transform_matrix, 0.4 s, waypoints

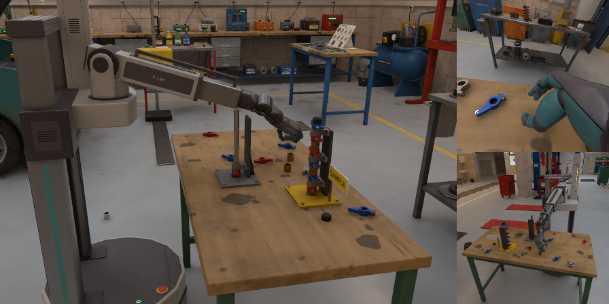R 765 -59 80, 16 44 -88, 94 -33 0, 38, tips 15 21 122, 23 74 123, 6 74 123, -8 31 78, -18 32 70. Base. Camera 126 -1647 637, 22 91 -34, 97 -23 0
matrix: 0.296 0.942 0.156 0.765 0.831 -0.335 0.445 -0.059 0.471 -0.002 -0.882 0.080; gripper: 0.038; thumb: 0.015 0.021 0.122; index: 0.023 0.074 0.123; middle: 0.006 0.074 0.123; ring: -0.008 0.031 0.078; little: -0.018 0.032 0.070
base: 0.000 0.000 0.000

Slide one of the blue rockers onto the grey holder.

matrix: -0.150 0.986 -0.078 0.806 0.857 0.169 0.487 -0.020 0.493 0.006 -0.870 0.068; thumb: 0.016 0.021 0.122; index: 0.023 0.073 0.123; ring: -0.009 0.032 0.077
